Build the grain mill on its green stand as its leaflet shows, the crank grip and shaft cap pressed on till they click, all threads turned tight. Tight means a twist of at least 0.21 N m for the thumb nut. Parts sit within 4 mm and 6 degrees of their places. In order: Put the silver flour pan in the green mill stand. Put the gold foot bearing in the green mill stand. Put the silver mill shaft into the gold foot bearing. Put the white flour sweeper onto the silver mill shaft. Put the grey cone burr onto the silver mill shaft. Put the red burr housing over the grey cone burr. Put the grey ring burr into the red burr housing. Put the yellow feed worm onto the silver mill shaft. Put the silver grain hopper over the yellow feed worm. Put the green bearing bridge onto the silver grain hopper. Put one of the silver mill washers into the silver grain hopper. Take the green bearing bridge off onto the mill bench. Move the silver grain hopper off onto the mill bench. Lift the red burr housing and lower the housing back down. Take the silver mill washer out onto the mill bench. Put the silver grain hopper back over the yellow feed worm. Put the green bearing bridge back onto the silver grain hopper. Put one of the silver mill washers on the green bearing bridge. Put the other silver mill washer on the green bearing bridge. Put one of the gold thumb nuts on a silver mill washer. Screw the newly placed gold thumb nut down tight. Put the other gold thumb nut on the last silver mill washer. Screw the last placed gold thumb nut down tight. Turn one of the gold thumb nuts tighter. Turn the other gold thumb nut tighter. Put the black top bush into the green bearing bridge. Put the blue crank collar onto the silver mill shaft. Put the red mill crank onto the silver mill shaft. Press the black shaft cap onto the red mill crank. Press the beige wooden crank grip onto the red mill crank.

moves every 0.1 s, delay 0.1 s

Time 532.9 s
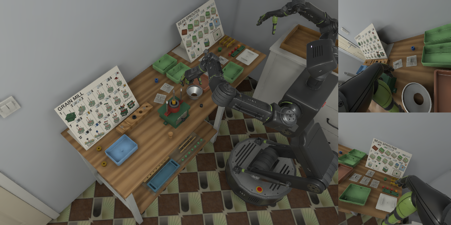C554 R645741587480597484437500578096t515488623i521606624m504606625r487607622l472604602e737734576 L528785514500600500600500502096t507516621i522391623m505405631r490460566l479461560e560723438

Li500493497m499487497
Lm500487496
Lm500488495
L500500499500501500500m500490496
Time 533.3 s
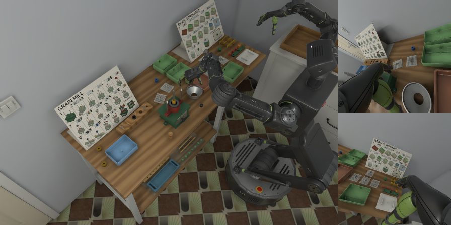C554 R645741587480597484437500578096t515488623i521606624m504606625r487607622l472604602e737734576 L528785514500600500600500502096t507518620i522384620m504388627r490460566l479461560e560723438

L502502499500504500500
L505505500500508500500m500498499
L507509501501511500500
L508511502501513500500
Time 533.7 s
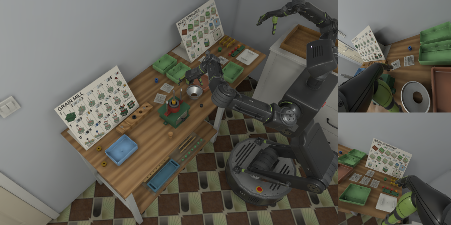C554 R645741587480597484437500578096t515488623i521606624m504606625r487607622l472604602e737734576 L529787514500600500600500493096t507518620i522384620m504380623r490460566l479461560e559724437

L508512502500515500500
L509512502500516500500
L509512502500516500500
L508511502500514500500e498504493
